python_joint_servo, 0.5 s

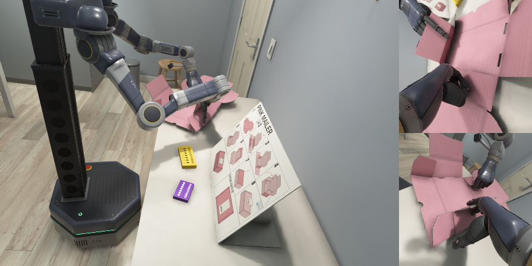R joints 39 55 -58 71 83 -90 -69, 516 -157 71, -1 5 -100, 1 100 5, 95, tips 15 -9 124, 21 112 122, -8 90 127, -20 106 120, -30 101 104. L joints 36 59 -79 83 68 -65 -49, 536 88 35, 24 17 -96, -12 98 14, 0, tips 25 -56 93, 19 -47 110, 7 -44 67, -10 -41 60, -22 -40 54. Torso joints 554. Base. Camera 178 -1123 660, 28 78 -56, 96 -24 15
right.servo_j([0.686, 0.956, -1.012, 1.245, 1.450, -1.565, -1.196])
right.gripper.move(0.095)
right.move_thumb(0.015, -0.009, 0.124)
right.move_index(0.021, 0.112, 0.122)
right.move_middle(-0.008, 0.090, 0.127)
right.move_ring(-0.020, 0.106, 0.120)
right.move_little(-0.030, 0.101, 0.104)
left.servo_j([0.633, 1.023, -1.376, 1.444, 1.183, -1.140, -0.853])
left.gripper.move(0.000)
left.move_thumb(0.025, -0.056, 0.093)
left.move_index(0.019, -0.047, 0.110)
left.move_middle(0.007, -0.044, 0.067)
left.move_ring(-0.010, -0.041, 0.060)
left.move_little(-0.022, -0.040, 0.054)
torso.move(0.554)
base.move(0.000, 0.000, 0.000)

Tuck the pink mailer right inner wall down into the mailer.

right.servo_j([0.745, 0.892, -1.020, 1.372, 1.378, -1.515, -1.053])
right.gripper.move(0.096)
right.move_thumb(0.015, -0.008, 0.124)
right.move_index(0.014, 0.087, 0.128)
right.move_middle(0.027, 0.121, 0.115)
right.move_ring(-0.019, 0.103, 0.121)
right.move_little(-0.028, 0.102, 0.104)
left.servo_j([0.623, 1.026, -1.371, 1.437, 1.187, -1.133, -0.856])
left.move_thumb(0.019, -0.048, 0.103)
left.move_index(0.022, -0.040, 0.101)
left.move_little(-0.022, -0.040, 0.055)
